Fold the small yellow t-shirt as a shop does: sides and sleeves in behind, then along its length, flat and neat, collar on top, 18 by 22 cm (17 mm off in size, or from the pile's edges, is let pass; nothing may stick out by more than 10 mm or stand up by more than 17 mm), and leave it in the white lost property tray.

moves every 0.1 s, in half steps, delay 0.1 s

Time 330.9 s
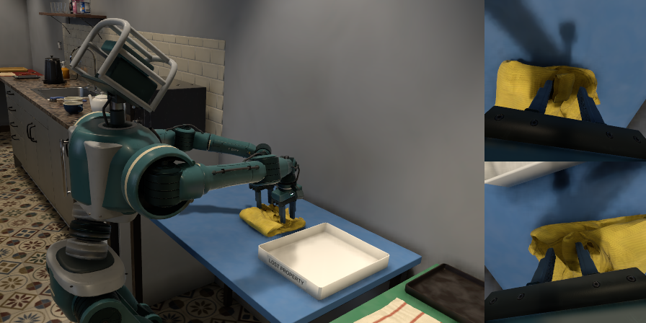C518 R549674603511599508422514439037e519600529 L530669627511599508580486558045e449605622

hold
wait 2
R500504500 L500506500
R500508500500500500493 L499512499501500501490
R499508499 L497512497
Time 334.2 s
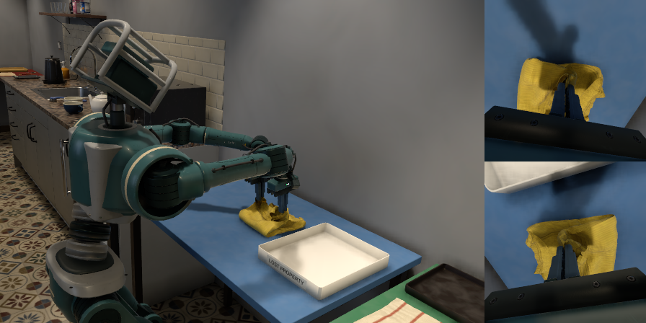C518 R543662598509599507422511439002e523591523 L524660622508599506581490558004e445601627

R494486494 L496486496
L497492497
hold
hold
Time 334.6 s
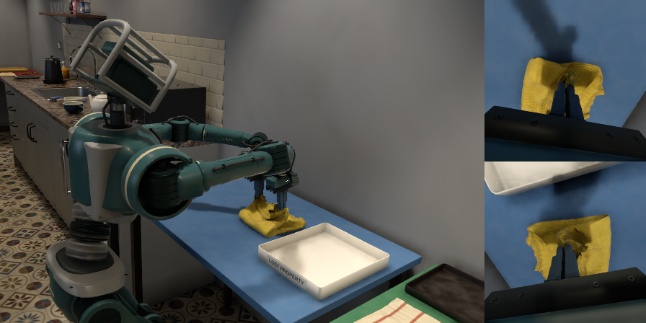C518 R542660597508599506422511439002e524589521 L523658621508599506581490558004e444599628

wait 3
R499496499 L499498499
R496492496499500501500 L497494497
R494486494 L494486497499500501500
R492482494499500501500 L492482494
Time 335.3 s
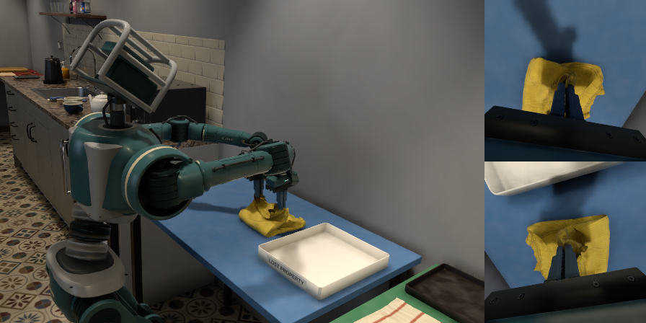C518 R542659597508600506421510439002e524589521 L523657621508599506581490558004e444599629

R489478491499500501500 L489478491499500504500
R487474487497500503500 L486476489
R483470483497500506500 L482472484497500503500
R479470481497500506500 L478470483496500504500
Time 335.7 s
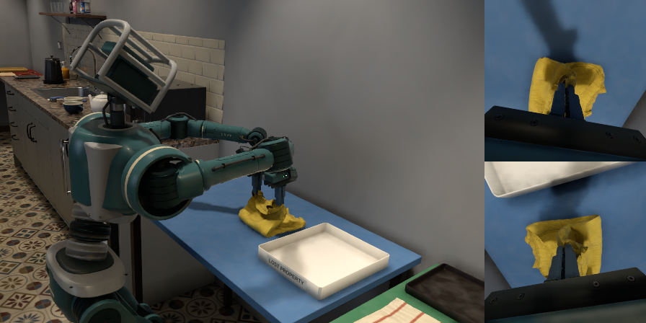C518 R540654595506600505421508439002e525586519 L520652619506600505581492558004e443597630

R475470480496500504500 L475472480497500506500
R472472477496500504500e504478482 L472474477496500507500
R468476476494500508500e503478483 L466478474494500508500
R465480473493498510500e503482483 L461480471491500508500
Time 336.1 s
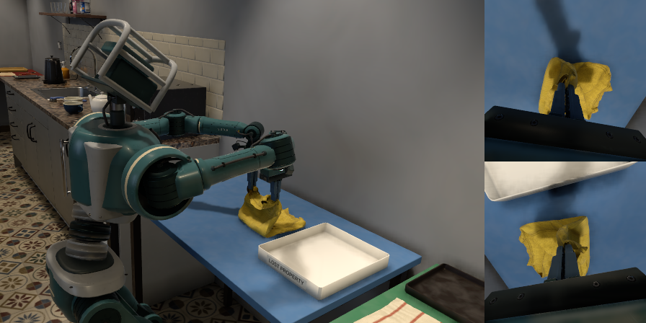C518 R534648590503600502421504439002e526582516 L515647615502600502581497558004e440594632

R458484468491498511500e503484483 L455482465493502510500
R454484464491498511500e506490480 L451484461491502511500
R454488461490498513500e506492480 L451486461490502513500
R454494464491498511500 L452492463490502513500
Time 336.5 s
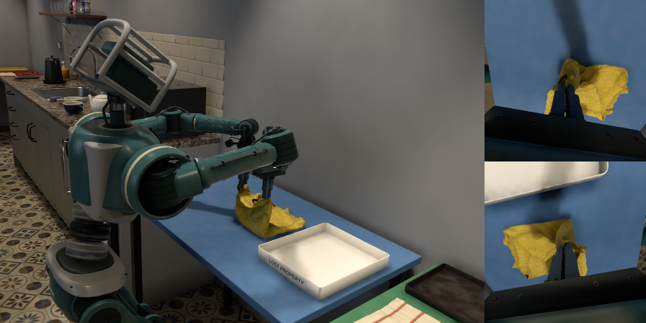C518 R525645584495600497422494438002e527579512 L505643607496600497582505557004e437592635

R454500464491496511500 L452500463491502511500
R452506465491496511500 L451508461491504511500
R452512463490496513500 L451514461490504513500
R451518461490494513500 L451518461489504511500
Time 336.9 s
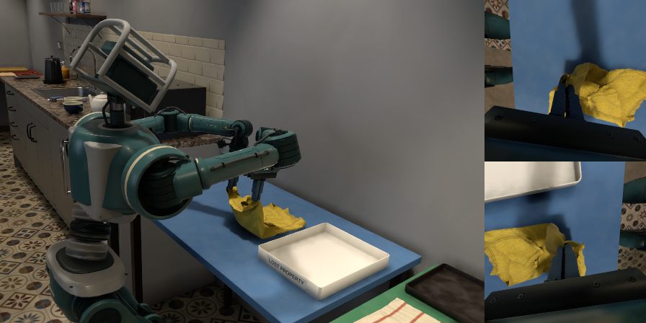C518 R516645576488599490424484437002e528578508 L495643600488599491582516555004e434593637

R454520464493494513500e506506486 L454518464490504510500
R457520467494496511500 L458518468491502508500
R462520470494496508500 L462520470493504510500
R465522473494496508500 L465522473494504508500
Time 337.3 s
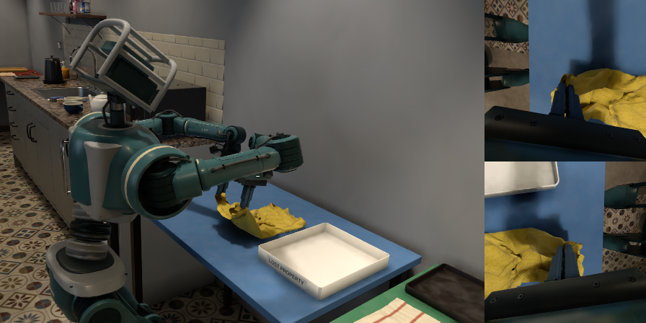C518 R506649569480597485428475435002e530580505 L486647592481597485582525552004e431597639

R468522476496496507500 L468522476494504506500
R469522477496496507500 L469524477494504506500
R475522480497496506500 L473522478494504506500
R479518484497498506500 L479518484496502504500
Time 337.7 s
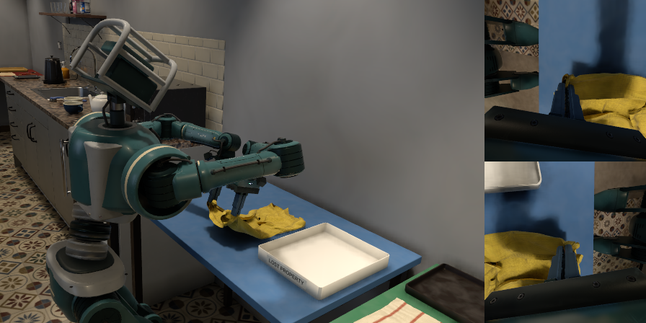C518 R500654564476595481432469434002e531583503 L479652587476595482582530548004e430600640

R483516486499498504500 L482516487496502504500
R487512490499498504500 L487512490
R490510493 L492510491
R493508496e500500500 L494508494499500501500
